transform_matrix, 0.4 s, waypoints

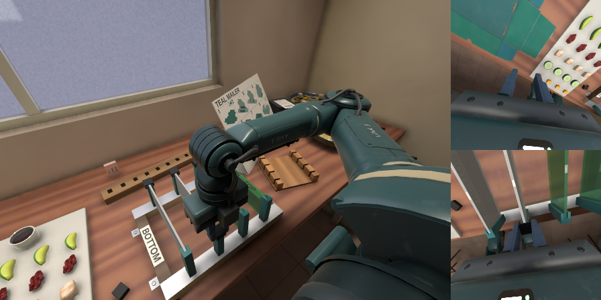R 284 -171 121, 0 0 -100, -1 -100 0, 23. L 342 417 217, 0 0 -100, 30 -95 0, 35. Base. Camera 99 -52 491, 65 -48 -59, -60 -80 0
right matrix: 1.000 -0.012 0.004 0.284 -0.012 -1.000 0.002 -0.171 0.004 -0.002 -1.000 0.121; gripper: 0.023
left matrix: 0.954 0.300 -0.001 0.342 0.300 -0.954 0.003 0.417 0.000 -0.003 -1.000 0.217; gripper: 0.035
base: 0.000 0.000 0.000

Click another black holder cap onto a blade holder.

right matrix: 1.000 -0.012 0.000 0.284 -0.012 -1.000 0.002 -0.171 0.000 -0.002 -1.000 0.123; gripper: 0.000
